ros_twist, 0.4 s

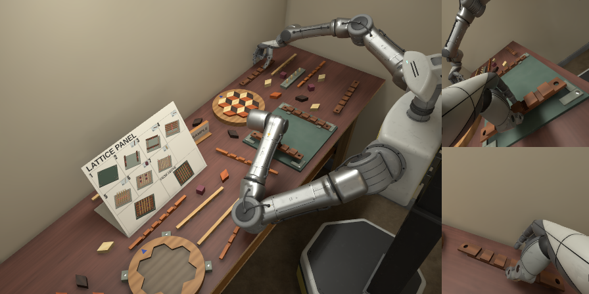R 866 -343 856, 6 41 -91, 100 -3 5, 27, tips 14 21 134, 16 81 136, 7 47 80, -11 44 71. L 489 84 853, 0 -5 -100, -1 100 -5, 10, tips 16 -34 133, 16 -71 135, 7 -49 67, -11 -47 60. Base. Camera -44 1077 1966, 45 -54 -71, -78 -62 -2

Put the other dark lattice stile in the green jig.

right_twist: {linear: {x: 0.000, y: 0.000, z: 0.000}, angular: {x: 0.00, y: 0.00, z: 0.00}}
right_gripper: {position: 0.027}
right_thumb: {thumb_x: 0.000, thumb_y: 0.000, thumb_z: 0.000}
right_index: {index_x: 0.000, index_y: 0.000, index_z: 0.000}
right_middle: {middle_x: 0.000, middle_y: 0.000, middle_z: 0.000}
right_ring: {ring_x: 0.000, ring_y: 0.000, ring_z: 0.000}
left_twist: {linear: {x: 0.002, y: 0.009, z: -0.006}, angular: {x: -0.02, y: -0.01, z: -0.02}}
left_gripper: {position: 0.000}
left_thumb: {thumb_x: 0.000, thumb_y: 0.000, thumb_z: 0.000}
left_index: {index_x: 0.000, index_y: 0.000, index_z: 0.000}
left_middle: {middle_x: 0.000, middle_y: 0.000, middle_z: 0.000}
left_ring: {ring_x: 0.000, ring_y: 0.000, ring_z: 0.000}
cmd_vel: {linear: {x: 0.000, y: 0.000}, angular: {z: 0.000}}
